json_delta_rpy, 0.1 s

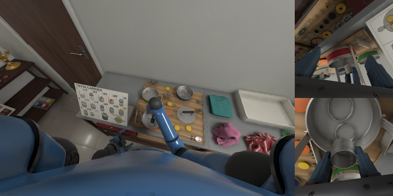R 436 -12 113, 23 3 -97, -16 99 -1, 50. L 233 148 122, 59 -32 -74, 76 52 38, 94. Base. Camera 100 5 819, 55 4 -84, 7 -100 0

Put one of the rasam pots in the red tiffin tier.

{"right": {"position": {"x": -1.1, "y": 1.4, "z": -11.3}, "grip": 0.42}}
